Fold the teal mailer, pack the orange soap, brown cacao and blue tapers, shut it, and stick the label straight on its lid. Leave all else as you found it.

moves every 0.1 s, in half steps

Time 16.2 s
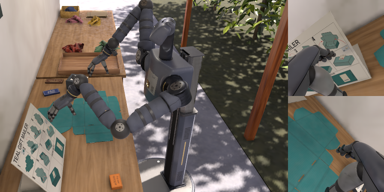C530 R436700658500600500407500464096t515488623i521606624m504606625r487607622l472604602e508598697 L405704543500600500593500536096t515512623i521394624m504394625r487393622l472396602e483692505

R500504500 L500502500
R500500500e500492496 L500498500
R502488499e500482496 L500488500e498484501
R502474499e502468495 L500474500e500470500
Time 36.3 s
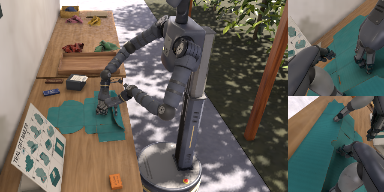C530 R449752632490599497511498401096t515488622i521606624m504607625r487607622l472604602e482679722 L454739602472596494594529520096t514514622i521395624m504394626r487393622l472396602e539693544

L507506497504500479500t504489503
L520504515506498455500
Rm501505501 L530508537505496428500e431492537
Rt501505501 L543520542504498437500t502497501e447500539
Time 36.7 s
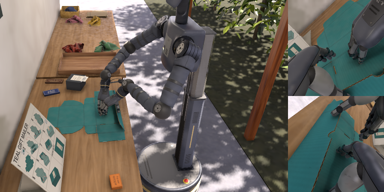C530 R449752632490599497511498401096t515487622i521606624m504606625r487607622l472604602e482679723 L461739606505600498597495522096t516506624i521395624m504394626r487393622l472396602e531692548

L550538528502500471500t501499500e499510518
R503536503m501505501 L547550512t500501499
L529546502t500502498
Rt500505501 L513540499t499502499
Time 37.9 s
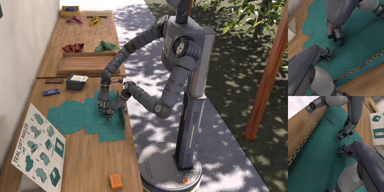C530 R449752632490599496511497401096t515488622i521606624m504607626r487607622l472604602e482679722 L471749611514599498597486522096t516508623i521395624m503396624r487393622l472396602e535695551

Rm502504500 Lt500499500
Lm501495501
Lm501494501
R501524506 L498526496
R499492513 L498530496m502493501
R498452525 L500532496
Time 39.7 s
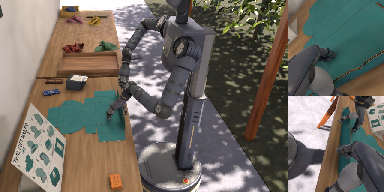C530 R482735686499600499495499400096t515488623i521606624m504607625r487607622l472604602e511650772 L471749611512599498597489522096t515507623i521395624m504396626r487393622l472396602e535696551

R486586504501500497500 Lm503482497
R444558503 Lt501499500
R417530500 Lm503481496
R407512487e460520470 Lm503480496
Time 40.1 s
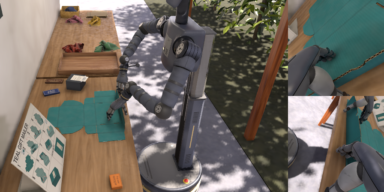C530 R477748687500600500495500400096t515488623i521606624m504607625r487607622l472604602e507658767 L471749611512599498597489522096t516507624i521395624m504396626r487393622l472396602e535696551

R405504459e448526458 Lt500502500
R417502438 Lt499504500m502493499
R440502430 Lt499504500m501499501
R463504431 Lt499503500i500501501m501504503
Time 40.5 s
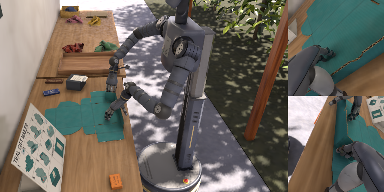C530 R459748678500600500495500400096t515488623i521606624m504606626r488607622l472604602e497665757 L470750611512599498597489522096t515510623i521394624m505378622r487393622l472396602e535696551

R482504431 Lm501507504
R504504435 Lm500510504
R522504442i500504499 Lm500512504
R536506453i501504499 Lm500515505
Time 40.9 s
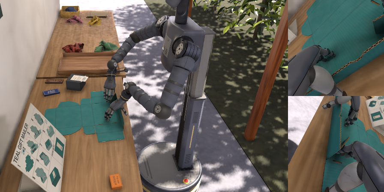C530 R458748663500600500495500400096t515488623i521604625m504606626r488607622l472604602e492669750 L470750611511599498597489522096t515512623i521395625m505380622r487393622l472396602e535696551

R543506465i501504499 Lm500516505
R539504476 L507528497502500484500i500499499m500518505
R528504485 Lt501499501i500498499m500520505
R511496504500500500500 Lt502497501m500522505
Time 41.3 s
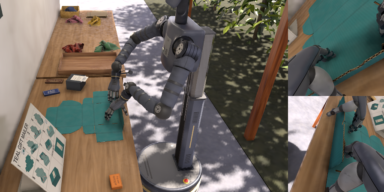C530 R465748658500600500494500400096t515488623i519604625m504606626r488607622l472604602e493671749 L470750610511599498597489522096t513515622i520397625m504382623r487393622l472396602e535696550

R487478539500502504500i503504499 Li501497499m500524505
R464460571501504508500i504503499e514446551 Lt503495502i501499500m500525505
R445452586502504510500 Lm500525505
R428460579504502509500i501500500 Lt502497501m500525505
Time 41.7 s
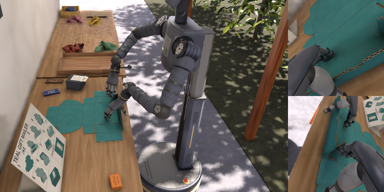C530 R459740670495600501491500400096t515488623i523608623m504606626r488607622l472604602e496662758 L469750610511599498597489521096t516511623i521393624m504387623r487393622l472396602e535696550

R405478558506500508500i499498501 Lm500526505
R390496538507498506500i498498501 Lm501527504
R383504528509498505500 Lm501528504
R384510526511498506500 Lt500499500m501528503
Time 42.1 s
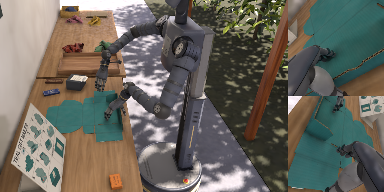C530 R436737681490599506492505400096t515488623i521606624m504606626r488607622l472604602e491660755 L468749610511599498597490522096t517510624i522394624m504389624r487393622l472396602e535696551

R390524523511496506500 Lm501529503
R409540517 Lt499499500
R447556509503498503500 Lm501529503
R477554504e489518470 Lt499500500
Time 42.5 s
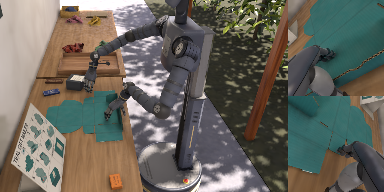C530 R418744685487599510494509401096t515488623i521606624m504606626r488607622l472604602e484666743 L468749610511599497597490522096t516509624i522394624m504392624r487393622l472396602e535696551

R494532501 L520530500t499500500m501528503
hold
hold
hold
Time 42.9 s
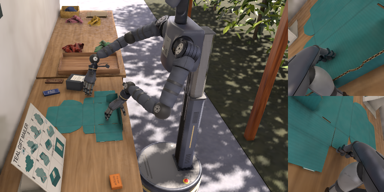C530 R417748685487599511494510401096t515488623i521606624m504606626r488607622l472604602e483667741 L468749610511599497597490522096t515509623i522394624m504395625r487393622l472396602e535696551

Lm500524502
Lt500499500
R499504498
R498504496 Lm501521502
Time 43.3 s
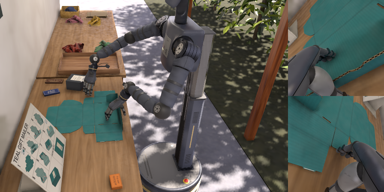C530 R417748685486599511494510401096t515488623i521606624m504606626r488607622l472604602e483667741 L468749610511599497597489522096t515508623i522394624m504397625r487393622l472396602e535696551

Lm501520503
hold
Lm501518503
Lm501517503
Lm501516503
Lm501515503
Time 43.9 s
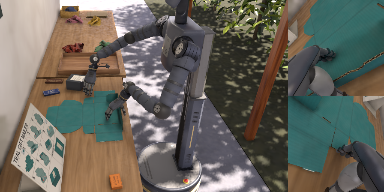C530 R417748685486599511494510401096t515488623i521606624m504606626r488607622l472604602e483667741 L469749610511599497597489522096t515508623i522394624m504398626r487393622l472396602e535696551

hold
Lm501514502
Lm500513502
hold
R497506499 Lm500512503
R497516499502504499500 Lm501511503
R498524495502506499500 Lm501510503
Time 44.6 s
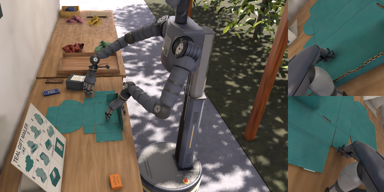C530 R417750685487598512492511401096t515488623i521606624m504606626r488607622l472604602e483667741 L469749610511599497597489522096t515508623i522394624m504397626r487393622l472396602e535696551

R500520485
R501510478500502500500 Lm501510502
R502506479 Lm501509502
R501502487499500498500
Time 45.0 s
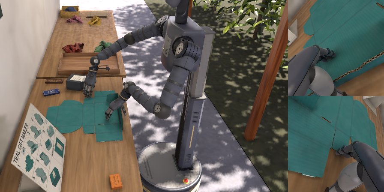C530 R417750682487598512490510401096t515488623i520600626m504606626r488607622l472604602e483668739 L469749610512599497597489522096t515508623i522394624m504396625r487393622l472396602e535696551

R500498491488498499500i502507498 Lm501509503
R499494492476496500500i502509497 Lm501508503
R500488491468494501500i502511496
R501486487464494503500i502513495m501503499 Lt501500500m502507503
